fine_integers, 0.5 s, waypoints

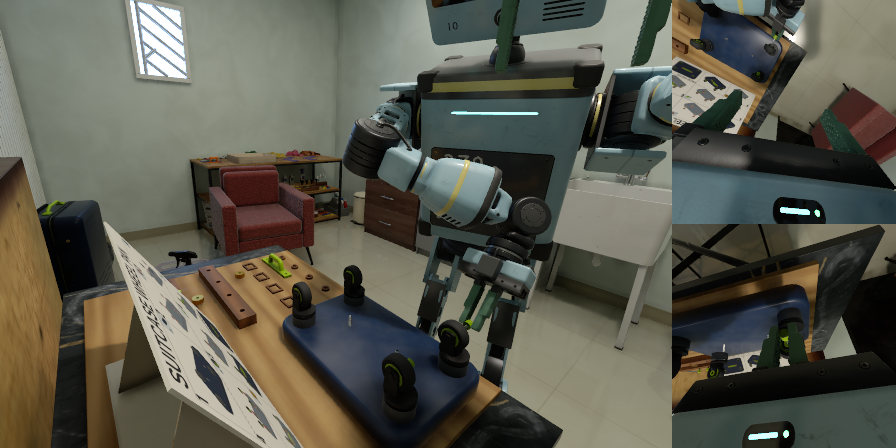R 396 65 112, 55 -18 -82, 31 95 0, 12. L 485 117 513, 0 0 -100, 0 100 0, 110. Base. Camera 927 125 439, -79 -53 -31, -56 83 3
39563,6535,11199,4024,25025,-1256,1220,48471,11683,51255,-39,31404,-28,11000,0,0,0

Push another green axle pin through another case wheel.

41674,5772,11203,4030,25023,-1253,18,48447,11688,51266,-39,31405,-28,11000,0,-1,0
